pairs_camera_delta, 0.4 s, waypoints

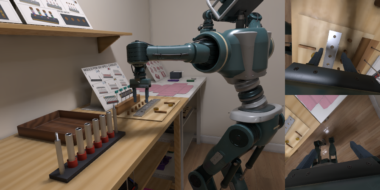R 440 -318 1412, 5 97 23, 80 -18 58, 110. L -9 30 1175, 4 98 18, -93 -3 37, 59. Base. Camera 377, -5 -97 -23

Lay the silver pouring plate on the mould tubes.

R: position x=+0 y=+0 z=+0 | L: position x=+37 y=-9 z=+85 rotation rx=+2.2 ry=-0.4 rz=-0.9 grip=+1 | base forward=+0 left=+0 turn_left=+0.0
